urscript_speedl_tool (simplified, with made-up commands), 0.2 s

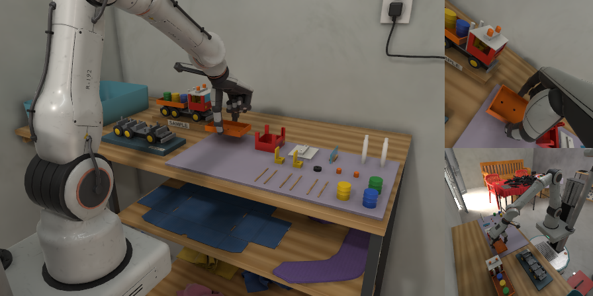R 6 400 1113, 1 100 1, 51 -2 86, 48, tips 21 18 177, 22 114 178, 9 61 95, -14 58 85, -30 57 76. Base. Camera 465, -1 40 92, 100 3 0

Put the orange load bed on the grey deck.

speedl(in_tool([0.147, -0.069, -0.125, 0.00, 0.00, 0.00]), a=5)
rq_move(193)
set_thumb([0.000, 0.000, 0.000])
set_index([0.000, 0.000, 0.000])
set_middle([0.000, 0.001, -0.012])
set_ring([0.000, 0.003, -0.011])
set_little([-0.002, 0.004, -0.009])
set_base([0.000, 0.000, 0.00])
